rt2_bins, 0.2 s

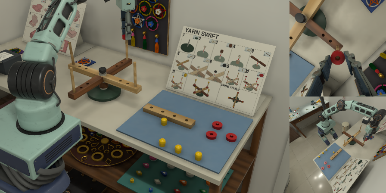R 689 103 1013, 1 0 -100, 63 78 0, 39. Base. Camera -554 -721 1610, 73 43 -54, 50 -86 0

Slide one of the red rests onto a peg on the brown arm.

0 128 128 124 128 128 128 193 128 128 128
